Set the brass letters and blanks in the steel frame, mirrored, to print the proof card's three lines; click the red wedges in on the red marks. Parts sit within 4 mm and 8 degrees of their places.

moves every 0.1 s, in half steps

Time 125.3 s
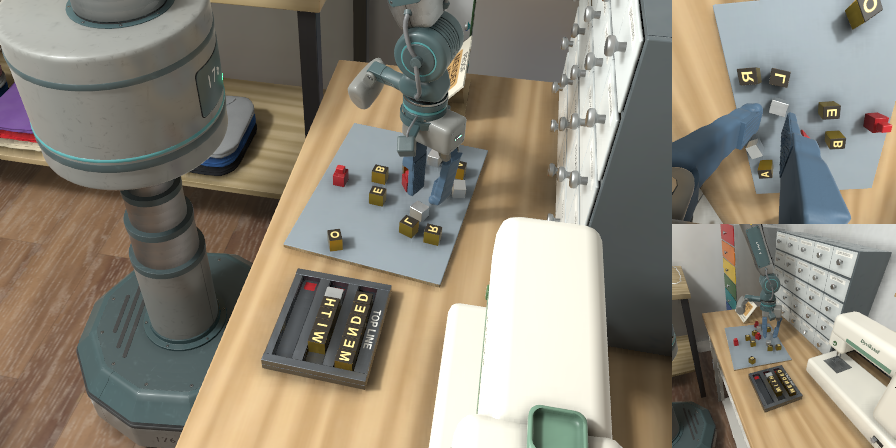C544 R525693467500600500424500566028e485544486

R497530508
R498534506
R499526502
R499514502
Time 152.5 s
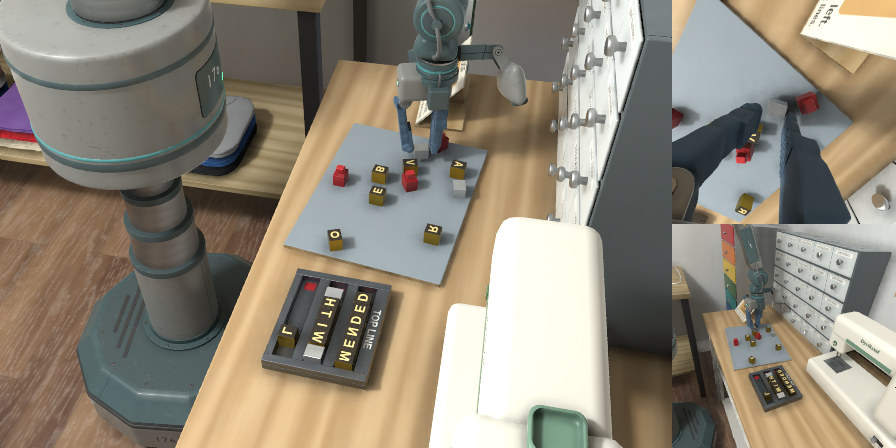C544 R532697498500600500600500505028e493545506

R499524502
R496516502498500499500
R496508502
hold
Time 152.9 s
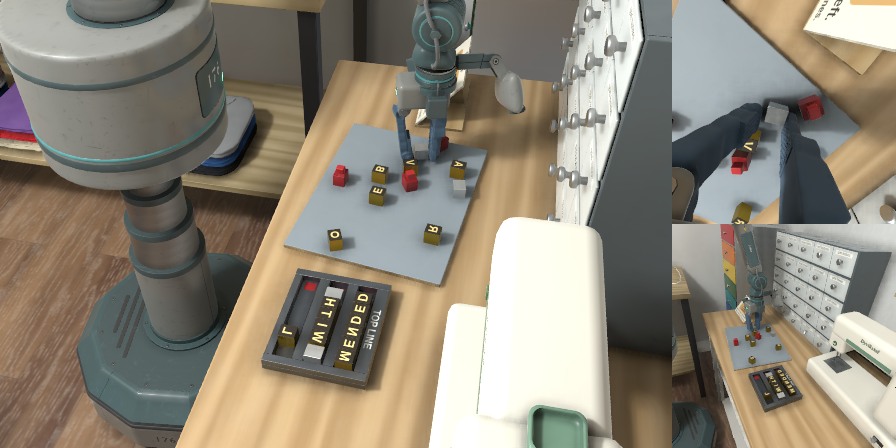C544 R532701498500600500600500505028e495548506

hold
R498498499
hold
R497498501500500500471
hold
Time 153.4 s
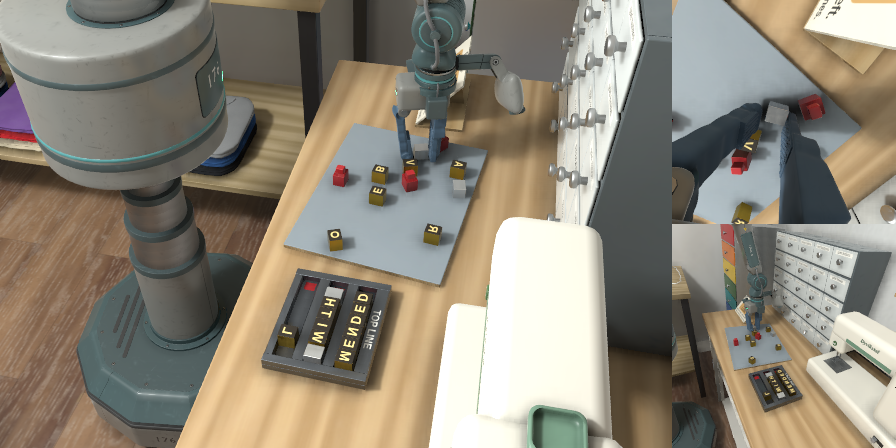C544 R532701498500600500600500505028e495549506

hold
hold
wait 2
R500486500
R499472502
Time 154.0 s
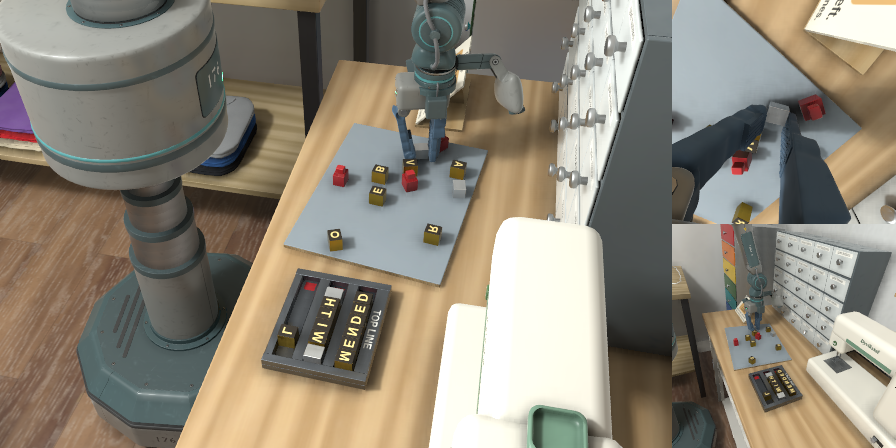C544 R532700498500600500600500505022e495548506

R497452501
R496442499
R490446486500502500500
R483460469
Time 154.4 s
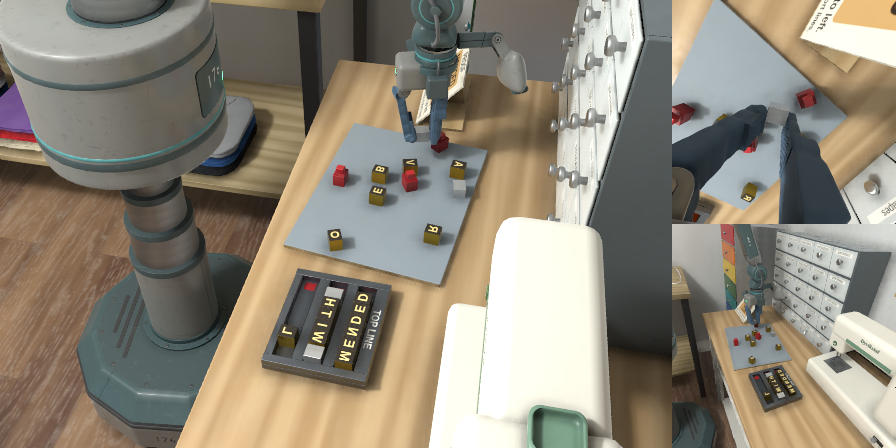C544 R531690497501600500600500505022e490540506

R468478444502504501500
R458490420500508500500
R443498396499510502500
R436498381499510502500
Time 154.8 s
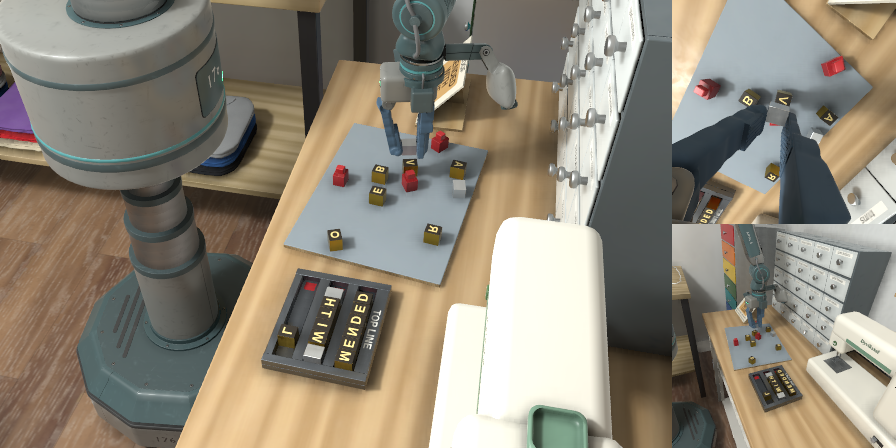C544 R524687481500600500600500500022e484537495

R430498375499510502500
R430496375497510501500
R430496375497510501500
R432496373497510501500
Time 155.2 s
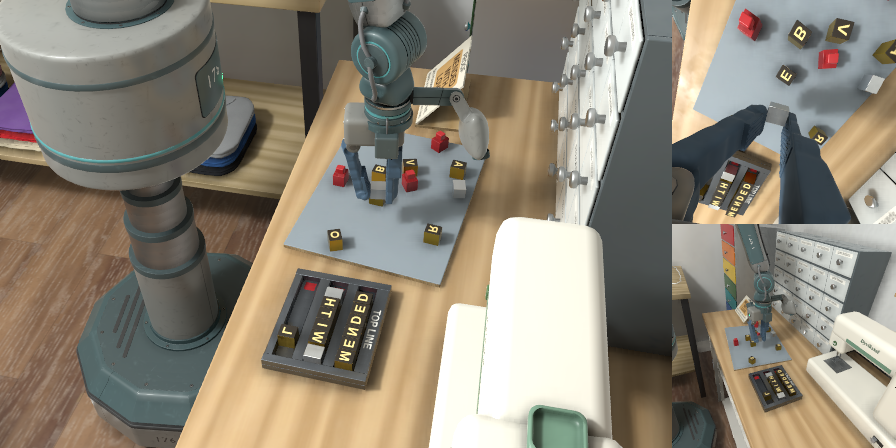C544 R510687455500600501600500493022e475537478

R432498373499510502500
R430498375499510502500
R430498375497510501500
R432496373497510501500
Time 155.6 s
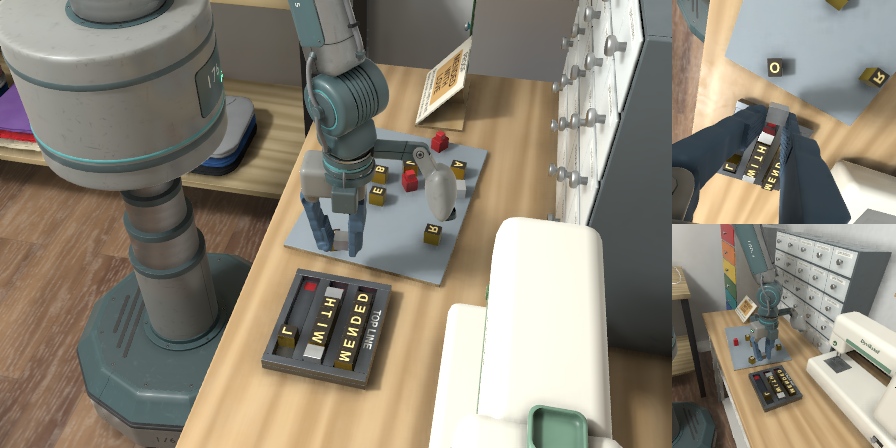C544 R496687428500600501599500485022e464540462

R430496375497510501500
R432498376497510501500
R440500389497510501500
R448504406499508502500
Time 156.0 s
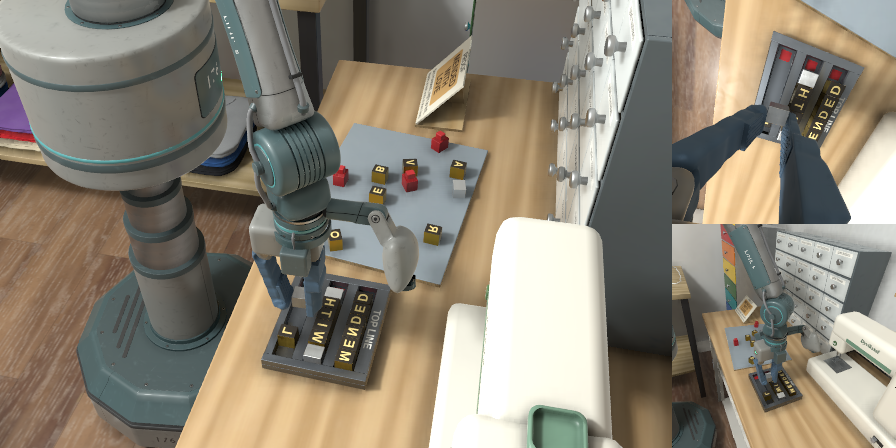C544 R483688402500600501598500478022e453546449

R463512434
R476522457497502501500
R489528480497502501500
R496528495
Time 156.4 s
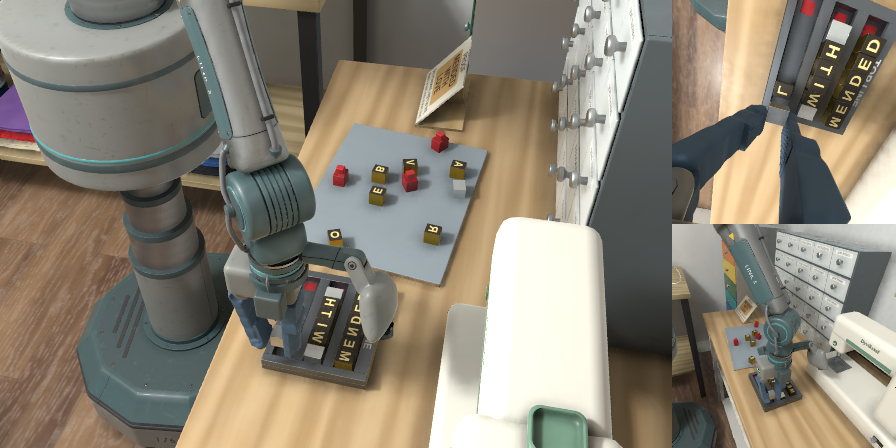C544 R478692392500600501597500476022e450552443

R498522503
R499512502
hold
R499498502
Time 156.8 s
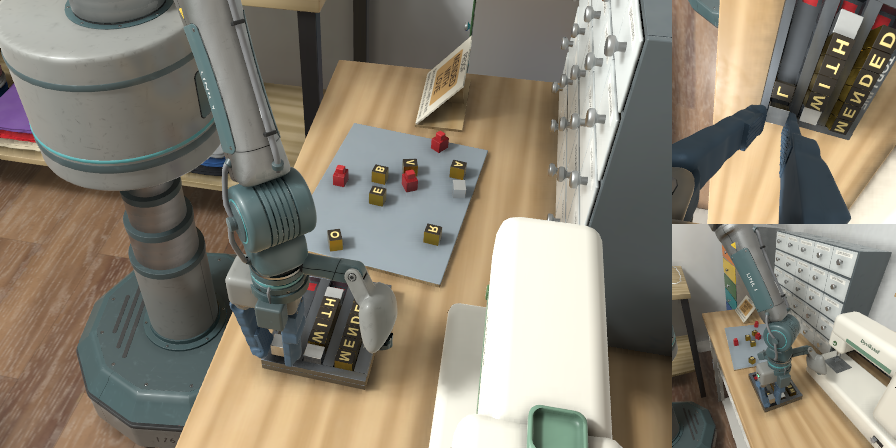C544 R478696392500600500597500476022e451555442

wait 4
R498498503
hold
R498496503
hold
hold
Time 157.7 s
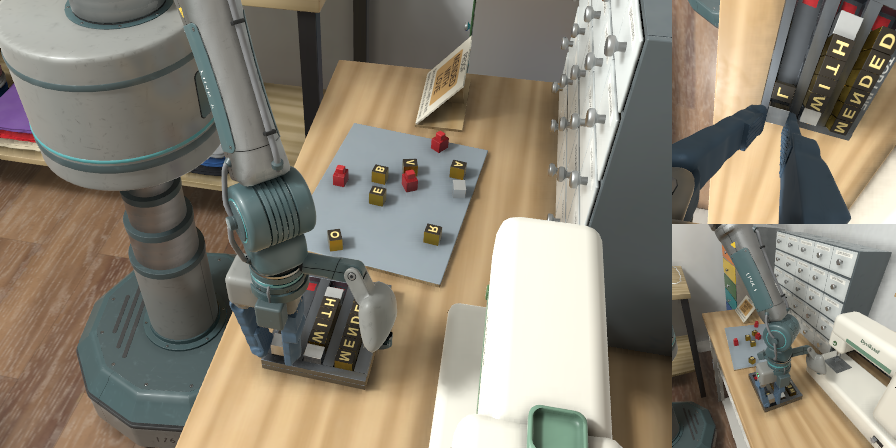C544 R478696392500600500597500476022e451555442

R499498504
R501500506
R502502508
R502504508
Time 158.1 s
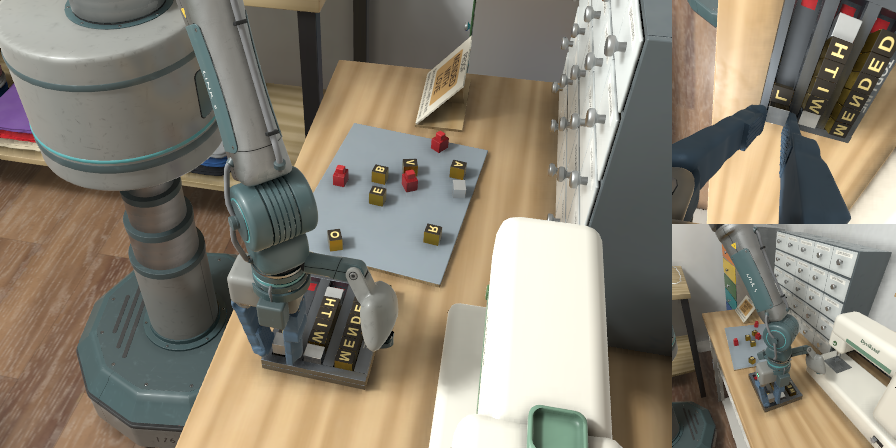C544 R478697393500600500597500475022e451555442

R498506506
R498506503
R497504501
R500504500
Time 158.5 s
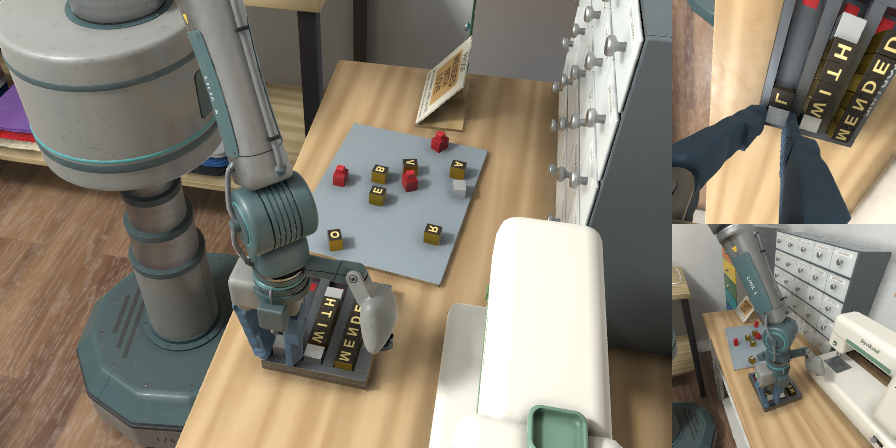C544 R478698393500600500597500476022e451556442

R499504502
R499504502
hold
hold
R499500502498500499510
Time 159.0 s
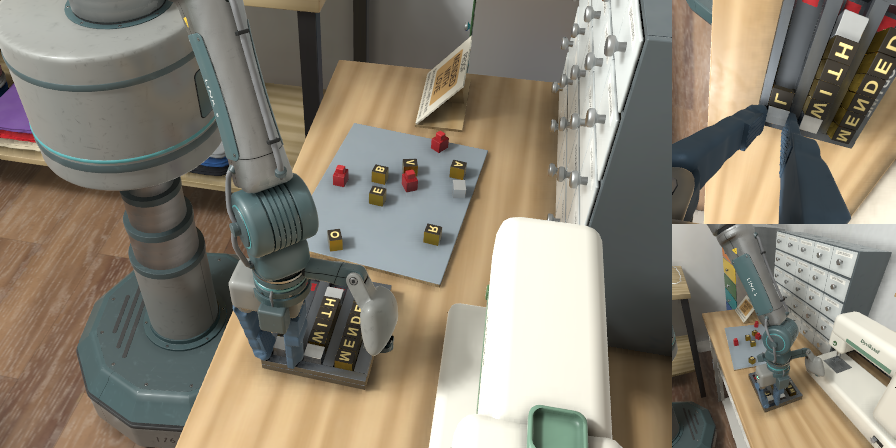C544 R478699393500600500597500476022e452557442

R499498502498500499505
hold
hold
hold
hold
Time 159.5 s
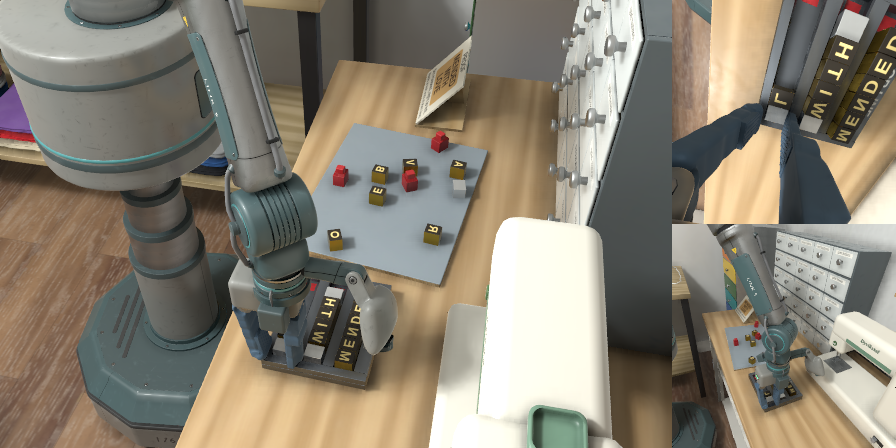C544 R478699393500600500597500476027e452557442

R498490503
R498480503
R499464502
R501456503500502500500
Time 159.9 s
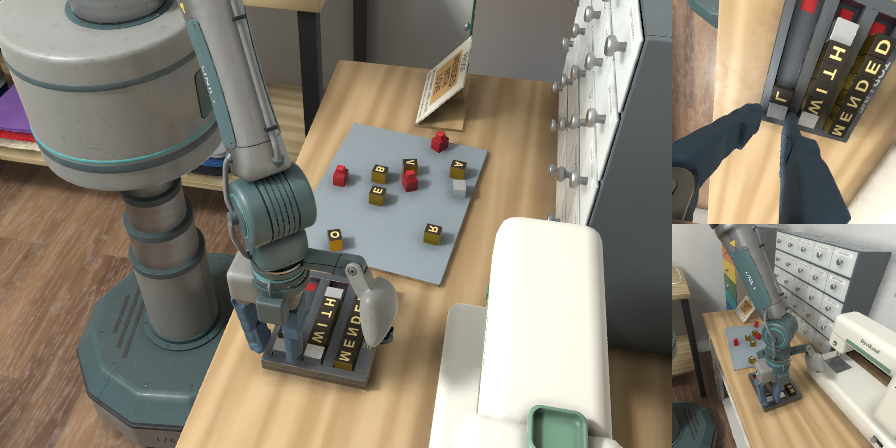C544 R478694393500600500597500476027e451554443

R503460514500508500500
R507470529500518500500
R516482555500534500500
R523490576500548500500
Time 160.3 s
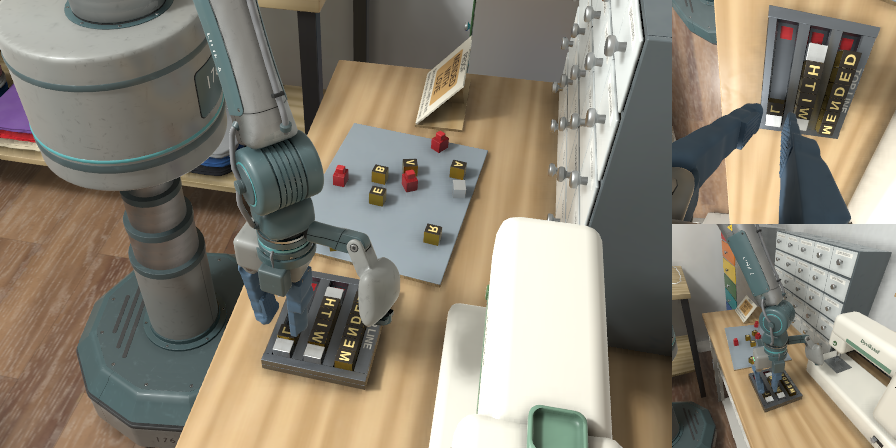C544 R481689401500600499591500458027e452547447

R530496598501562498500
R535498611501572498500
R538500618503576499500
R536500617502574501500
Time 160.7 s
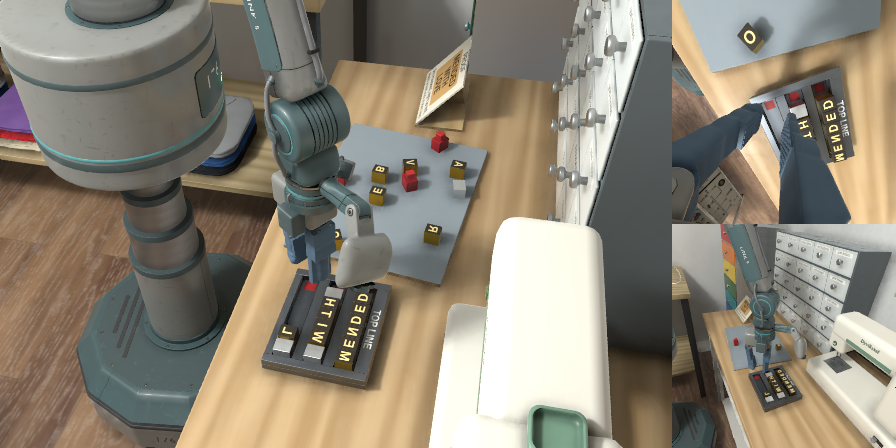C544 R488690424500600500558500419027e459541457

R533504607500570500500
R529508595501562498500
R521510572503546499500
R513510548503530499500
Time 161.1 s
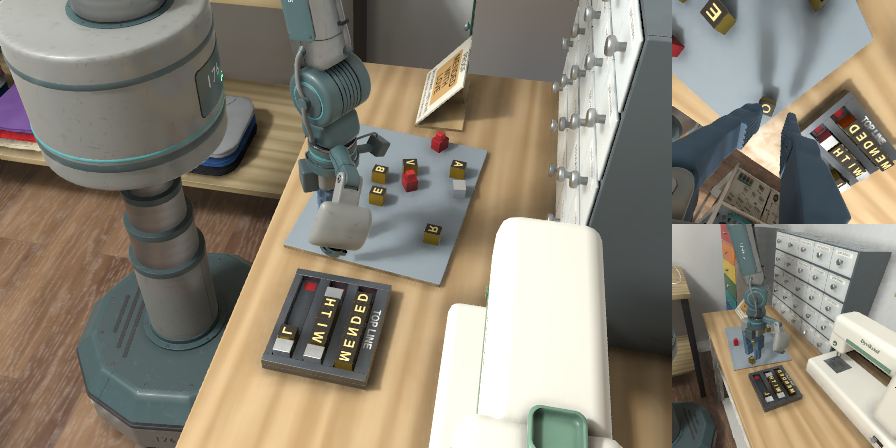C544 R493692441500600500522500402027e467538466

R506508526501516498500
R502504511
hold
R499498502
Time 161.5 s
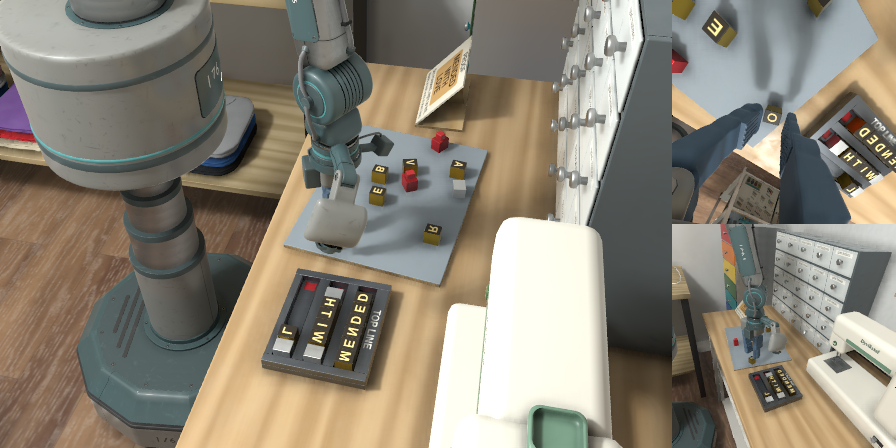C544 R494693443500600500518500402027e469539467

hold
hold
R504502505
R507506507
R507512507
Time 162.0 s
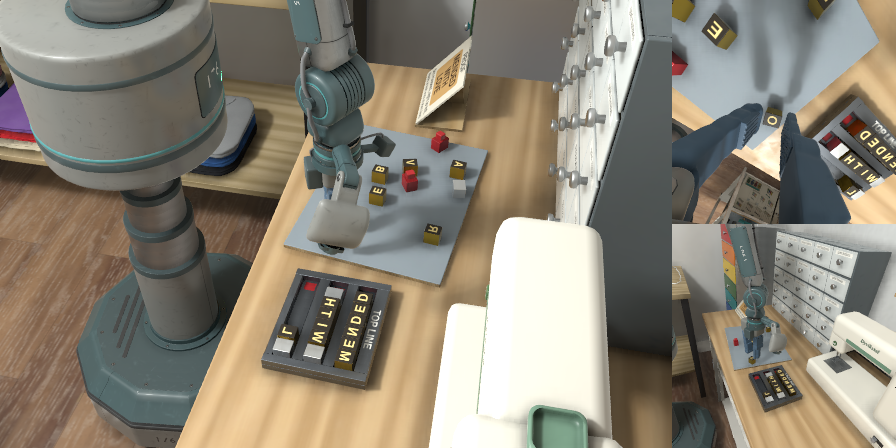C544 R495694444500600500518500402027e470540467

R502518504
R498522503
R499522502500500500500
R498516503
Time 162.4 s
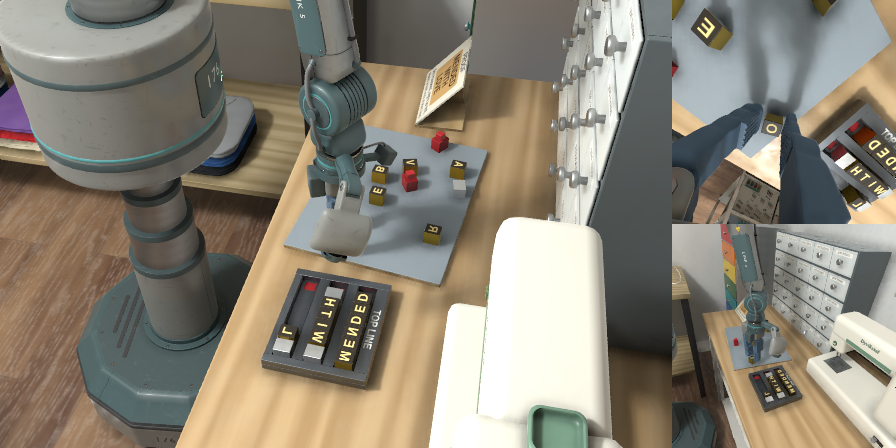C544 R495698444500600500518500402027e472544466

R498508503
hold
hold
hold
R499498502500500500472
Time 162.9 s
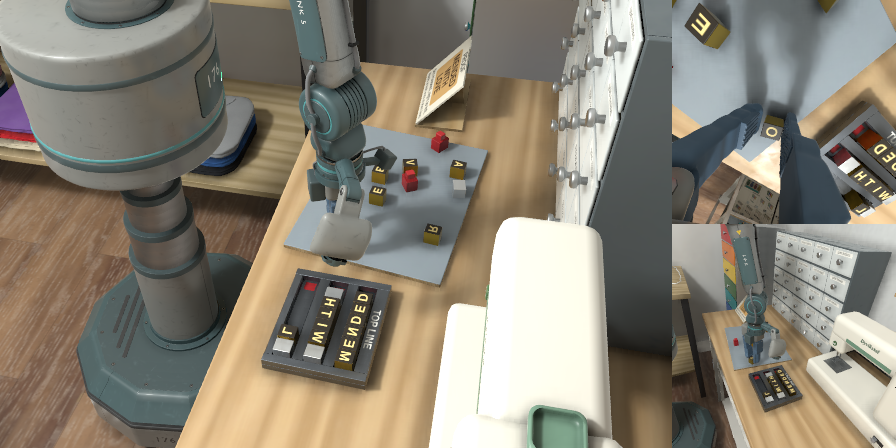C544 R495700445500600500518500402027e472545465

hold
hold
hold
hold
hold
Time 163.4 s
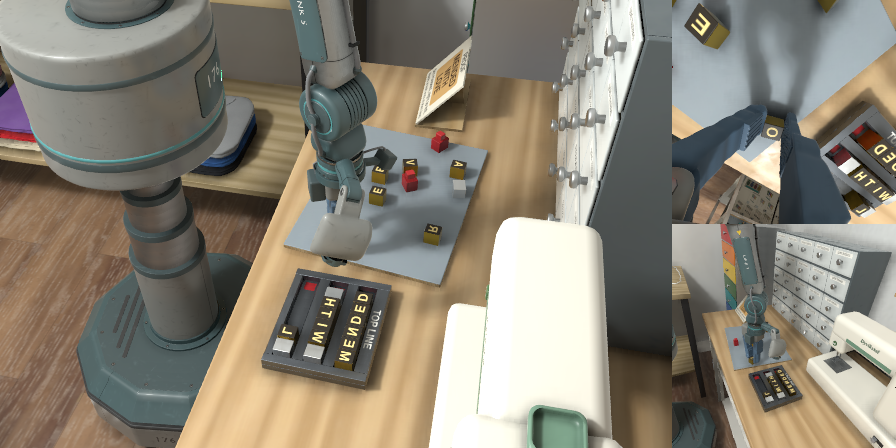C544 R495700445500600500518500402023e472545465

R499486502
R499472502
R499452502
R497442501500498500500
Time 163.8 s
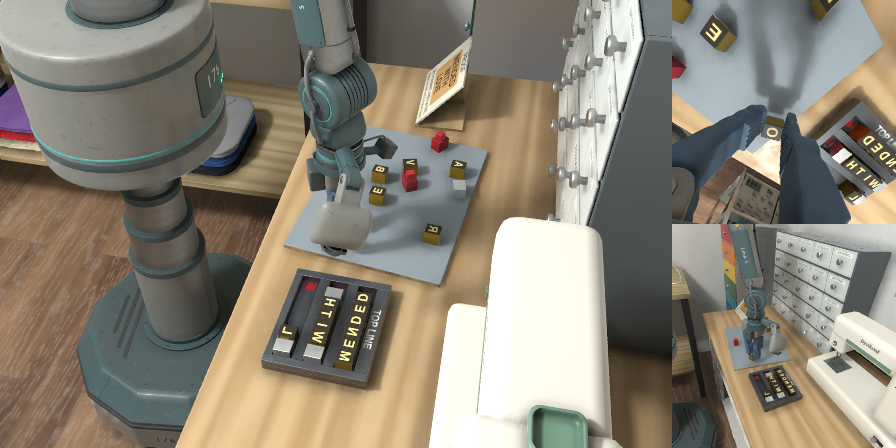C544 R495693445500600500518500402023e470541467

R492444490500488500500
R488458475500476500500
R479476449499454502500
R472490428499434502500
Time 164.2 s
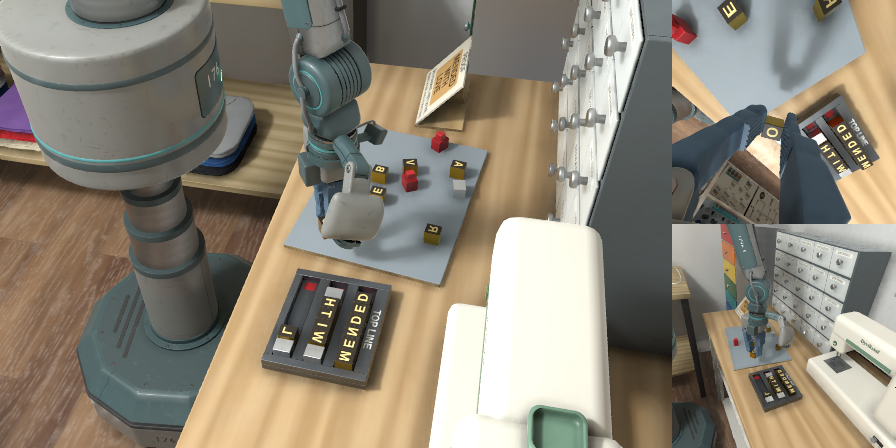C544 R492686437500600500542500409023e465535467

R461498408500414500500
R456498397500404500500
R458498401497408501500
R464502417497420501500
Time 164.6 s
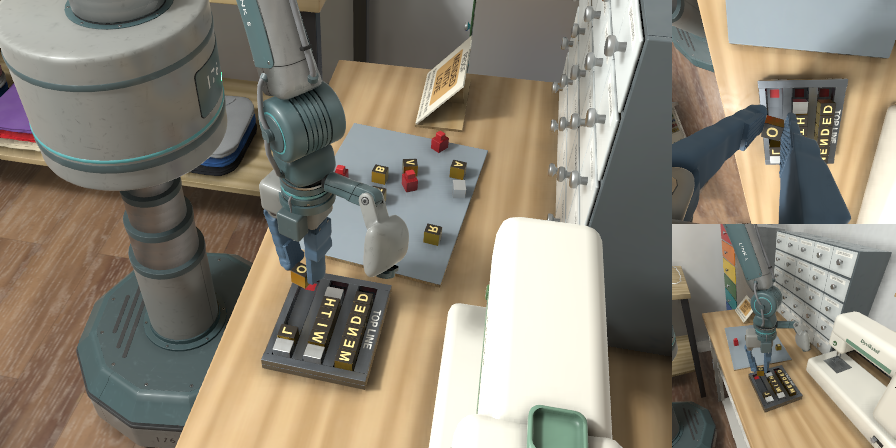C544 R485687416500600500588500453023e457539456

R475512441497442501500
R484522463499464502500
R492528483498482499500
R497528498498494499500
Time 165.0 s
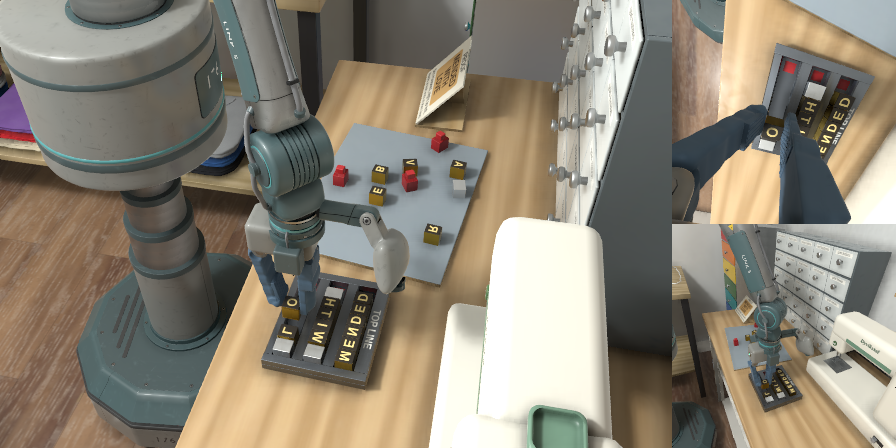C544 R482692409500600500597500476023e455545450

R499520502
R499512502
hold
R498498503
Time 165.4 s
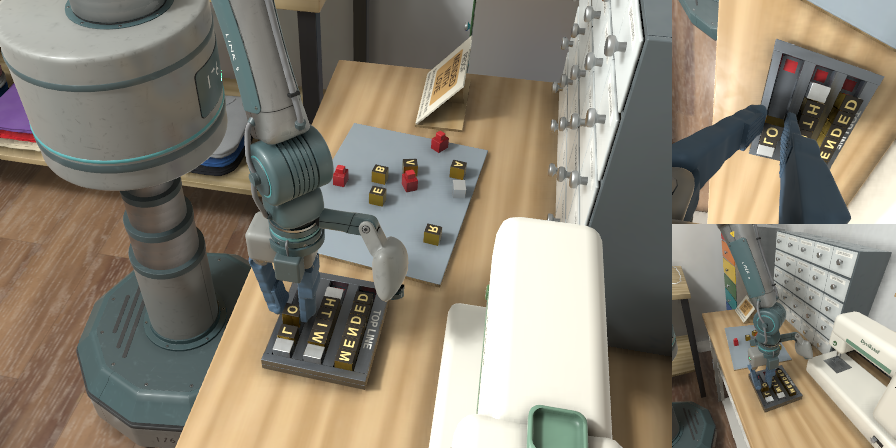C544 R482695409500600500597500475023e456548449

hold
hold
R499498502
R499500497
